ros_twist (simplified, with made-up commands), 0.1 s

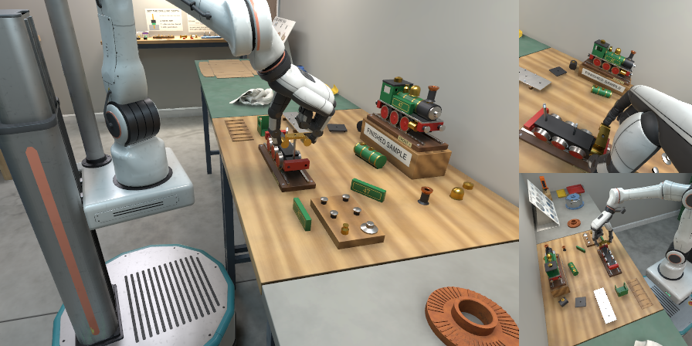R 383 -332 965, 6 24 -97, 97 -23 0, 45, tips 21 18 177, 21 104 178, 9 65 89, -14 61 79, -31 59 72. Base. Camera -11 -928 1260, 39 78 -48, 90 -44 1

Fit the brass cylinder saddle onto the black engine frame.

twist: {linear: {x: 0.000, y: 0.003, z: -0.095}, angular: {x: 0.00, y: 0.00, z: 0.00}}
gripper: {position: 0.030}
thumb: {thumb_x: 0.000, thumb_y: 0.000, thumb_z: 0.000}
index: {index_x: 0.000, index_y: 0.000, index_z: 0.000}
middle: {middle_x: 0.000, middle_y: 0.000, middle_z: 0.000}
ring: {ring_x: 0.000, ring_y: 0.000, ring_z: 0.000}
little: {little_x: 0.000, little_y: 0.000, little_z: 0.000}
cmd_vel: {linear: {x: 0.000, y: 0.000}, angular: {z: 0.00}}
